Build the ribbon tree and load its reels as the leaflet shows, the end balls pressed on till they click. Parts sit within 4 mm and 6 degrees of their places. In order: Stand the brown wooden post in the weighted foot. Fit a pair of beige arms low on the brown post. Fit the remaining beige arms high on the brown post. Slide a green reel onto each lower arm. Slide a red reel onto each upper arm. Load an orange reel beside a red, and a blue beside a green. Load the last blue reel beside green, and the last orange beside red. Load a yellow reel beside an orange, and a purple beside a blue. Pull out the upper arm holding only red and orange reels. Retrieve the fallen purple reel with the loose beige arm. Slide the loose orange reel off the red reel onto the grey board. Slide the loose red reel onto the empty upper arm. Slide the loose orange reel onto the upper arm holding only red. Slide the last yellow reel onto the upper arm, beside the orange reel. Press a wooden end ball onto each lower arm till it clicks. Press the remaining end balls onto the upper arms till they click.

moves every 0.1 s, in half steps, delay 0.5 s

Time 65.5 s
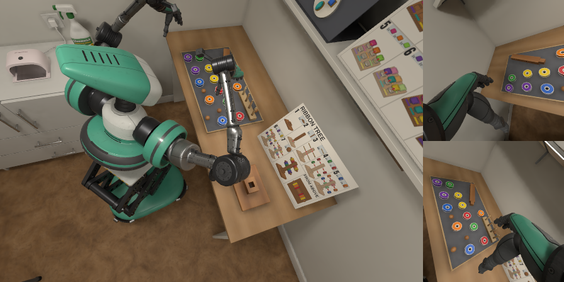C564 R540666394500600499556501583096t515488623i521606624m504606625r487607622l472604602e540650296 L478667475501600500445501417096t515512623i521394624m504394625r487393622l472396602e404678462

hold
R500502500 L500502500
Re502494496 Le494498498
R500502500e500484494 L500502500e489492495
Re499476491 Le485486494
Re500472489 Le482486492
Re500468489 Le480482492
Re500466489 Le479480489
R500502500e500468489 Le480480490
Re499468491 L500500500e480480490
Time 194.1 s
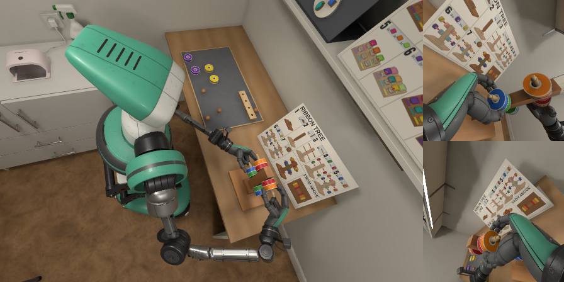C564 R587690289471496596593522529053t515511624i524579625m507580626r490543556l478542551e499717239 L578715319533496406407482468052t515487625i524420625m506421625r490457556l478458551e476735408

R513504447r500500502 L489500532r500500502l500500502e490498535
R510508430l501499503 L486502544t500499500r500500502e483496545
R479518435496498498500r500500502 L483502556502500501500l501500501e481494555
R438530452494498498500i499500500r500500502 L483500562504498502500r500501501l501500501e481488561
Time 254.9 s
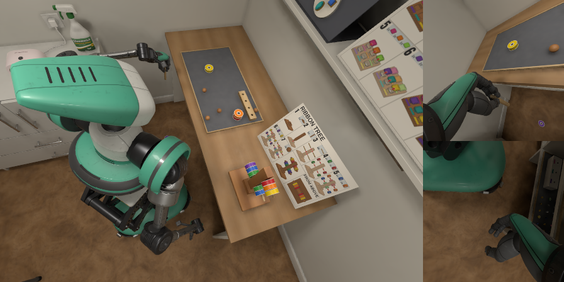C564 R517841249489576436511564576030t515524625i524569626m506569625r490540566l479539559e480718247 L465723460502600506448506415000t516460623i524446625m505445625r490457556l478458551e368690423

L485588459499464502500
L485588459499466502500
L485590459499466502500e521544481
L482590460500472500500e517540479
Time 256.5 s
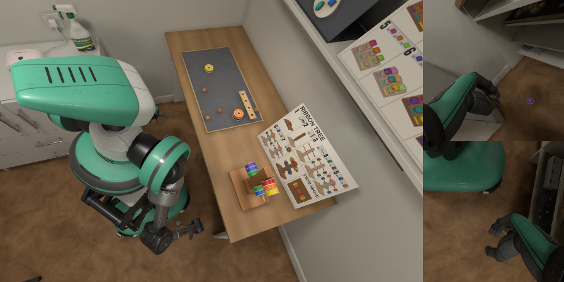C564 R517841249489576436511564576030t515524625i524569626m506569625r490540566l479539559e480718247 L448801430499600505503505400000t516460623i524446625m505445625r490457556l478458551e372718406

L494514498500504500500
L487534495502510501500
L480556492503518499500e496504494
L474574489503522499500e497506492
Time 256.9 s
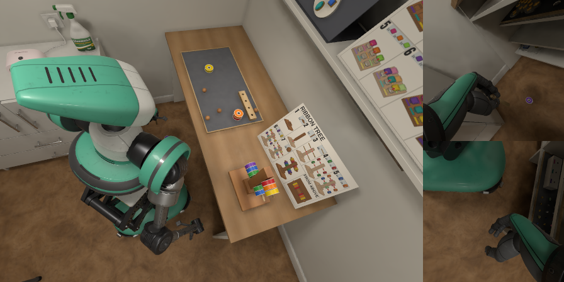C564 R517841249489576436511564576030t515524625i524569626m506569625r490540566l479539559e480718247 L447804430500600505499505400000t516460623i524446625m505445625r490457556l478458551e371718406

L470584490503524499500
L469586487503526499500
L469586487503526499500
L469586487503526499500
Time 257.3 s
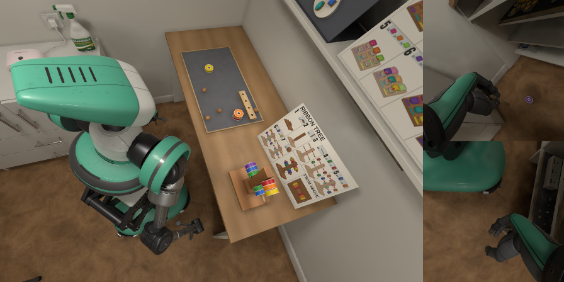C564 R517841249489576436511564576030t515524625i524569626m506569625r490540566l479539559e480718247 L446807430499600506496506400000t516460623i524446625m505445625r490457556l478458551e371719405

L472584488503526499500e522524479
L472578488503524499500e528524479
L480556492503518499500
L485536494500512500500
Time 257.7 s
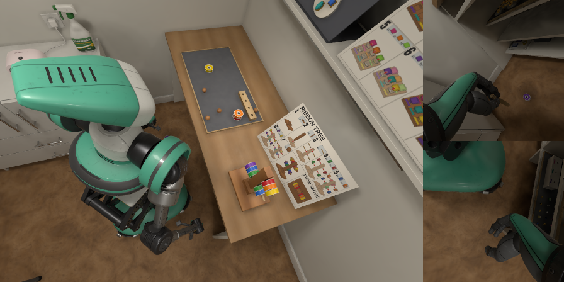C564 R517841249489576436511564576030t515524625i524569626m506569625r490540566l479539559e480718247 L440825427501600508478508403000t516460623i524446625m505445625r490457556l478458551e371722402

L491518496
hold
hold
hold
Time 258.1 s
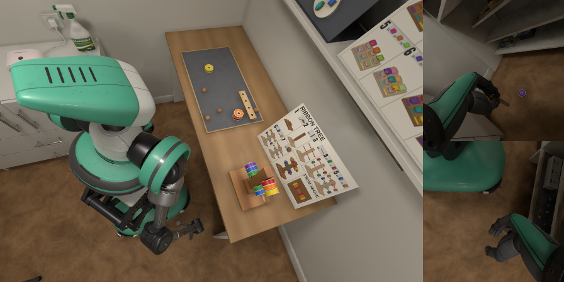C564 R517841249489576436511564576030t515524625i524569626m506569625r490540566l479539559e480718247 L434843425503600509460509409000t516460623i524446625m505445625r490457556l478458551e375727397

hold
hold
hold
L499500502
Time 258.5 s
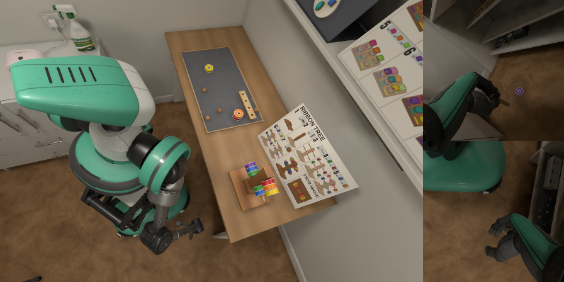C564 R517841249489576436511564576030t515524625i524569626m506569625r490540566l479539559e480718247 L432848424503600509455509411000t516460623i524446625m505445625r490457556l478458551e378729395

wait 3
B501501497
B505503485
B512506469
L501500503500500500500 B517509455
B521511443
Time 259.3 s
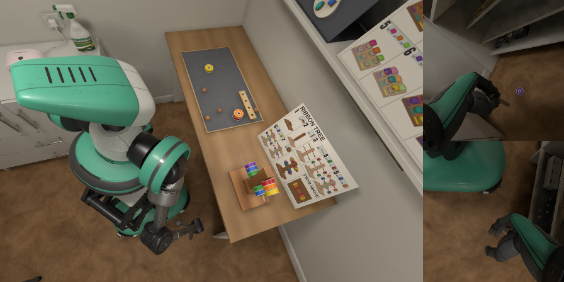C564 R517841249489576436511564576030t515524625i524569626m506569625r490540566l479539559e480718247 L432848424503600509455509411000t516460623i524446625m505445625r490457556l478458551e378729395

B524513435
L500500500 B526513432
B525513433
B523512439
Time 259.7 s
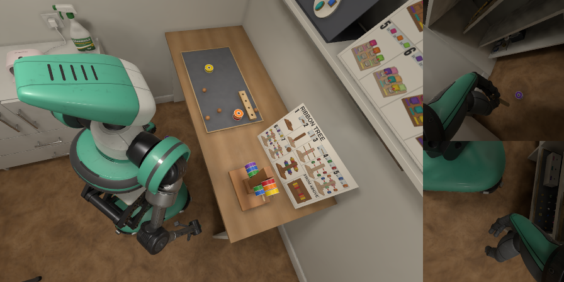C564 R512841248485577438516564575030t515524625i524569626m506569625r490540566l479539559e477718248 L439848428504600509449510414000t516460623i524446625m505445625r490457556l478458551e381729401

B519510449
B514507462
B508504478
B503505492
